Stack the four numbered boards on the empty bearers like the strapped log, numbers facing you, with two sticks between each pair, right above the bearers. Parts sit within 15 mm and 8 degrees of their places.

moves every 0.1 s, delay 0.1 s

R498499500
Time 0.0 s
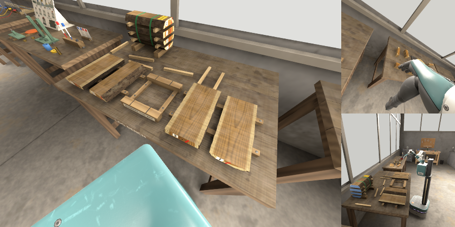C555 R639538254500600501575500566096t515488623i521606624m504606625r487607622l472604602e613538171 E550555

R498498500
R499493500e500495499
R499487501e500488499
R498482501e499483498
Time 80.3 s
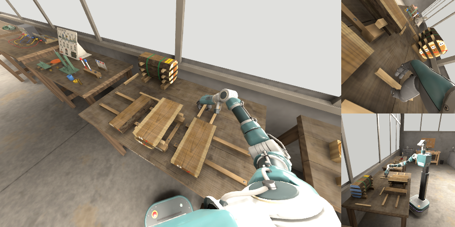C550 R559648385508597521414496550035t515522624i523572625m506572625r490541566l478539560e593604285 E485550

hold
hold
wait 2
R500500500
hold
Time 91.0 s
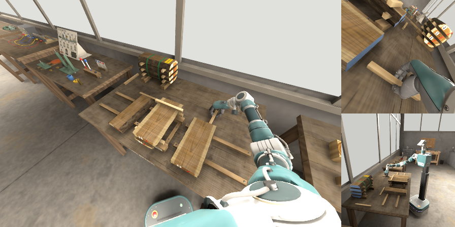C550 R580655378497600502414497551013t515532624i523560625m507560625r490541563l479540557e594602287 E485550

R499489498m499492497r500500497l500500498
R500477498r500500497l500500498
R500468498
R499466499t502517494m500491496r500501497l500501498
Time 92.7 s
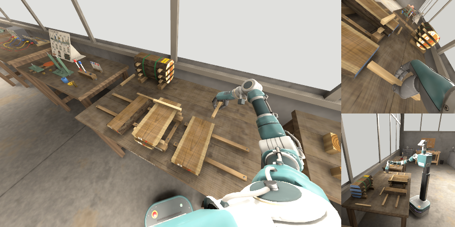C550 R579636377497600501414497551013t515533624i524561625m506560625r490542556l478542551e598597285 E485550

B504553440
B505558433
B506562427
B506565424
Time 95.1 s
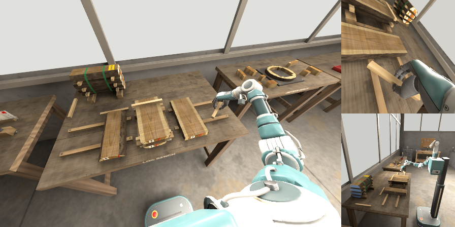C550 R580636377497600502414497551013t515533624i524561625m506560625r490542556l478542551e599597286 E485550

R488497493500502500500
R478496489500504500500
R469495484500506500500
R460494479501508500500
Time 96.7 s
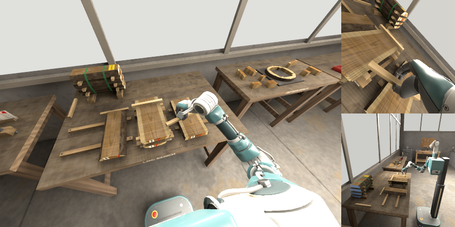C550 R515622344498600503447496585013t515533624i524561625m506560625r490542556l478542551e586615278 E485550

R451496475500509500500
R451498475500509500500
R452500476500509500500
R458503479500508500500
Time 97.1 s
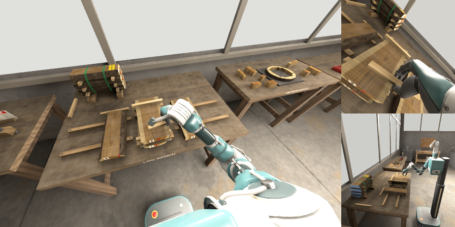C550 R494620333498600503460496592013t515533624i524561625m506560625r490542556l478542551e567622283 E485550

R467506483500507500500
R478508489500505500500
R487509493
R494509496
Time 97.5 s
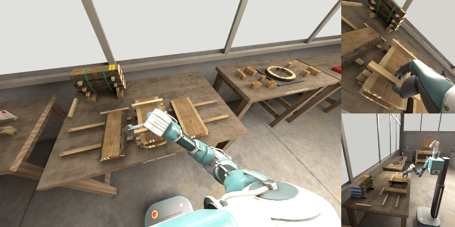C550 R480623326499600503470496595013t515533624i524561625m506560625r490542556l478542551e553625282 E485550

R498507498
hold
hold
hold
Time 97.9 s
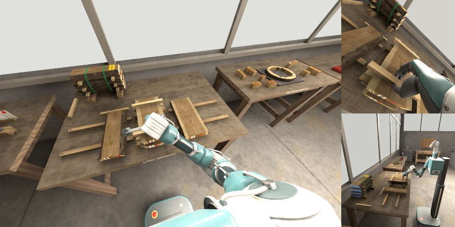C550 R479626325499600503470497595013t515533624i524561625m506560625r490542556l478542551e552626281 E485550

R506501499t501508498i499496499m499495498
R512502499500499500500t499500500i500499500m500499500
R509502498t500499500i500501500m500501500
R503501499501499500500t500499500i500502500m500502500
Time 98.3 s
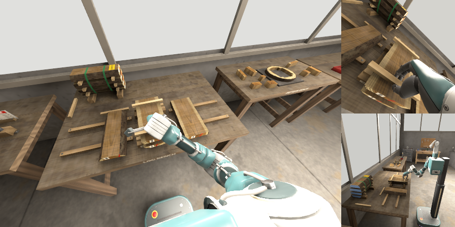C550 R481626325499600503469497595015t515531624i524561625m506561625r490542556l478542551e555626280 E485550

Rt500499500i500503500m500502500
Rt500498500i500503500m500503500
Rt500492500i500508500m500509500r500500502l501498502
R499499498t500487500i500513500m500514500r500498506l500499503
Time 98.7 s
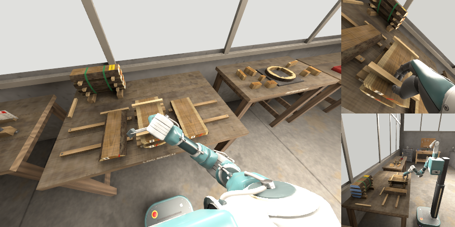C550 R482627325498600504469496595019t515529624i524564625m506563625r490542556l478542551e556626280 E485550

R499497498t500483500i500517500m500517500l500498505
R499494499t500482500i500517500m500517500l500499503
R500489499t500482500i500517500m500517500r500500502
R500486499t500485500i500514500m500514500r500500502l501500502
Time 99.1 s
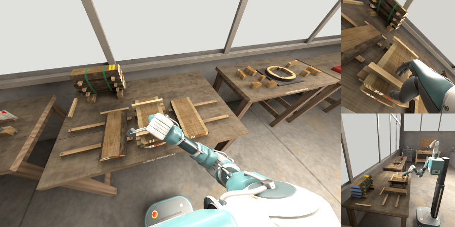C550 R482626325499600504469496595057t515511625i524583625m506583626r490540562l478540556e556626280 E485550

R500486499t500491500
R501487500501499500500r500500502
R505486503503497501500r500500502l500500502
R509486506505494502500
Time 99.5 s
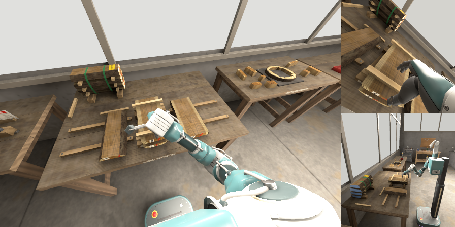C550 R483620325498600504468495595085t515496625i524597625m506596626r490540564l479539558e554625283 E485550

R514487509508491504500
R518490511511489505500e542493492
R521493512512488506500
R523496512512488506500
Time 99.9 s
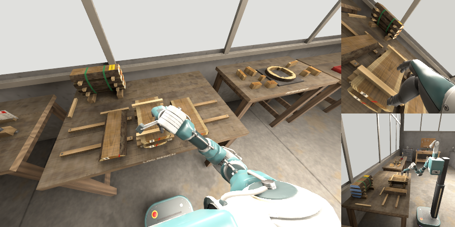C550 R488614330492598515457483589085t515496625i524597625m506597626r490540566l478539559e565622282 E485550

R525498510513489507500
R526500507514491509500
R529502503515493510500
R531503501515495510500
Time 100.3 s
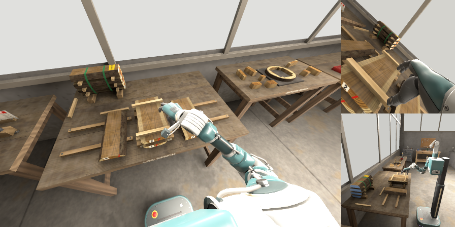C550 R498613336477592531447461576085t515496625i524597625m506597626r490540566l478539560e588618271 E485550

R532505497515497510500
R533508494515499511500
R533510489515502511500
R534512486515504510500
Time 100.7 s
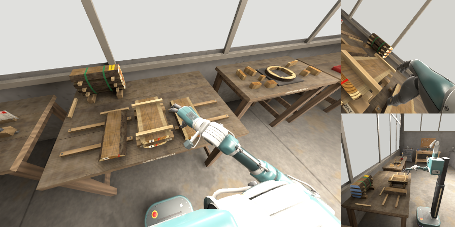C550 R512615337462579549452438562085t515496625i524597625m506597626r490540566l478539560e606609248 E485550

R534514482515507510500
R533516480514509509500
R531516478514511508500
R529517477513512507500
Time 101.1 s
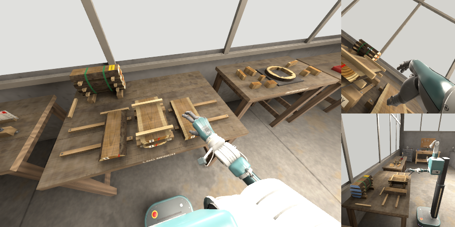C550 R528620331457560568467420550085t515496625i524597625m506597626r490540566l478539560e602610218 E485550

R528518477513512506500
R526519479513512506500
R521521483514510506500
R514524488514507506500
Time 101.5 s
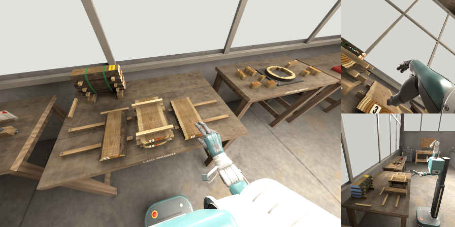C550 R542627322466541585484409537085t515496625i524597625m506597626r490540566l478539560e585612197 E485550

R507524494514504505500e482515507
R502522499513502504500e492515516
R500516501509501503500e499512517
R499511502506500502500e502507513
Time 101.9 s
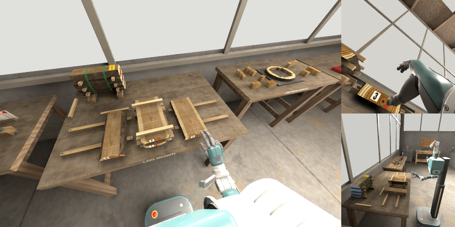C550 R547636319470519594494402519085t515496625i524597625m506597626r490540566l478539560e576618198 E485550

R498505501e502503508
Re502501503
hold
hold
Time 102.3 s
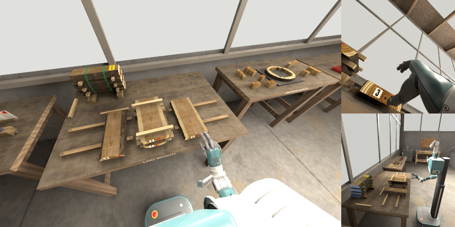C550 R547639319470514595496401513085t515496625i524597625m506597626r490540566l478539560e576620201 E485550

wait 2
R499501501
hold
R500500501
hold
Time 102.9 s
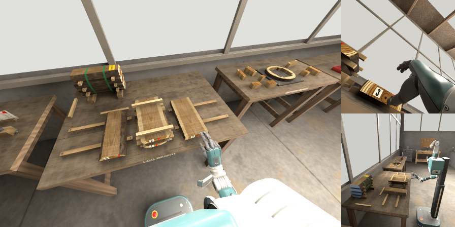C550 R547639319470514594496401513085t515496625i524597625m506597626r490540566l478539560e576620201 E485550

hold
hold
R497504504
R496508508
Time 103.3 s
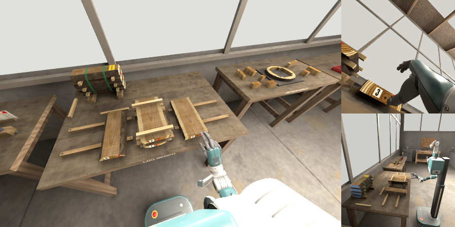C550 R547639320470514594496401513085t515496625i524597625m506597626r490540566l478539560e576620201 E485550

R495511513500501500500
R494512517
R493510518
R493505518
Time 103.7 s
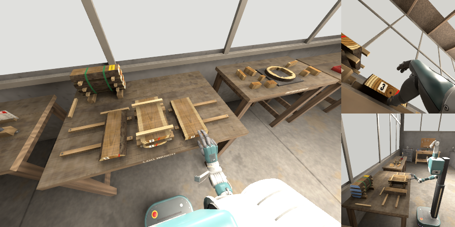C550 R545644326471514595496401513085t515496625i524597625m506597626r490540566l478539560e574624207 E485550

R494502517
R495501515
R495500514
R495500513
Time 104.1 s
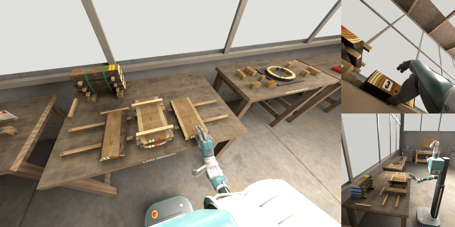C550 R542645333471514595496401513084t515497625i524597625m506597626r490540566l478539560e572627213 E485550

R496500511
R497500508
R498500504
Rt500499499
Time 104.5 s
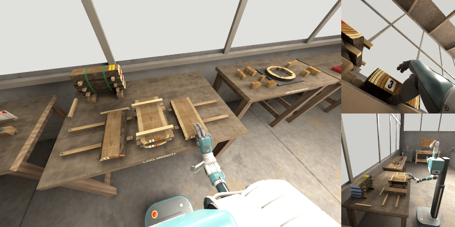C550 R541645337471514595496401514084t515497625i524597625m506597626r490540566l478539560e571629217 E485550

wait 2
Rt501500500i497494500m498493500
Ri497484501m497485500
Ri500487501m497490502
Rt501502501i502484500m499485498
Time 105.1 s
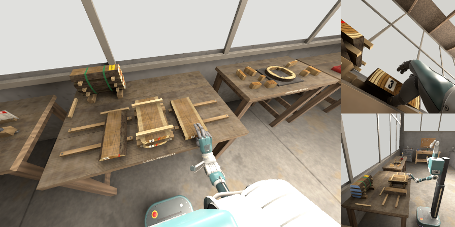C550 R541645337471514595496401514076t515498624i522589626m504589626r490540566l478539560e571629217 E485550

Rt503518501i501484499m500485497
Rt503517500i499484498m501485496
Ri499485497m501487497
Ri499485496m500488497
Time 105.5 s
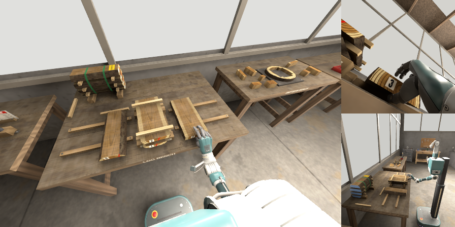C550 R541646337471514595496401514048t517506625i523568625m504570623r490540566l478539560e571629217 E485550

Ri499486495m500489497
Ri498487495m500489496
Ri499488495m501489496
Ri499488494m501490496
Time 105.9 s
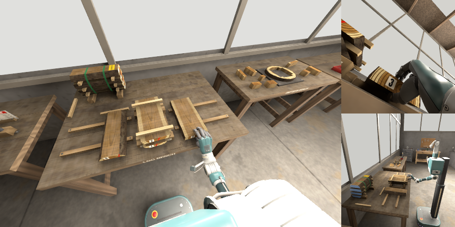C550 R541645337471514595496401513032t518507624i521552621m504555619r490540566l478539560e571629217 E485550

Ri499487492m501490495
Ri498487492m500490494
R499498499i499487492m501489494
Rm501489493
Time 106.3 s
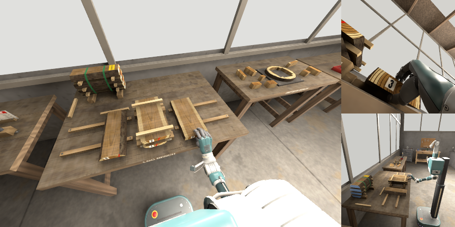C550 R541645337471513595496401513030t518503624i520548619m504549617r490540566l478539560e571629217 E485550

R499499499i499487492m500488491
hold
hold
R499493500497500499500t497519499i502511505m501508506r500500499l501500499
R498485501494500498500t499534496i502505503m501502503r500500497l501500497
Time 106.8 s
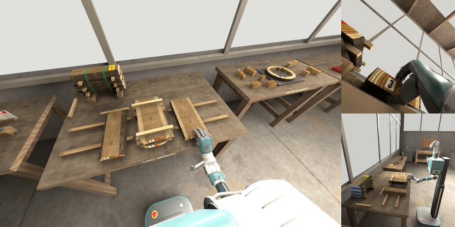C550 R541645337471513595496401513030t518502624i520547619m505548617r490540566l478539559e571629217 E485550

R497474504491501497500t500544492i500496499m500495499
R497463508488501497500t502537493i499488495m499487494r500500497l501500497
R495454513485501496500t502540490i497482493m499481491r500500497
R494449518483500495500t503540490l501501498
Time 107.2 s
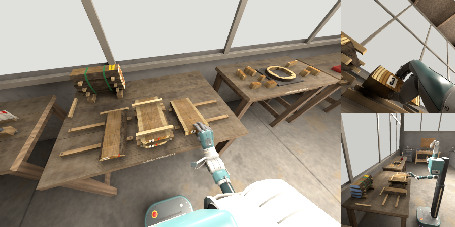C550 R540633340473529592492404528028t517511624i523554623m504554623r490540562l479540556e574627213 E485550

R493449523482500495500m501481490r500500497l500500498
R492450526482500495500t503542489i492484492l500500498
R490452530482500495500t503543489m499482489r500501497l500500498
R490454534482501495500
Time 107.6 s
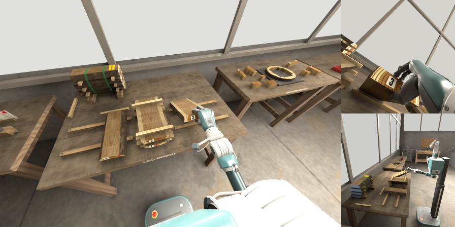C550 R536613350475555580484416552028t517509624i526551623m505551623r490540559l479540553e579627221 E485550

R489458537482501495500t504543489i494483491m499482488r500501498l500501498
R488461540482501495500
R488465544483501495500
R488468547483501495500t505543490m498481487r500501499l500501499
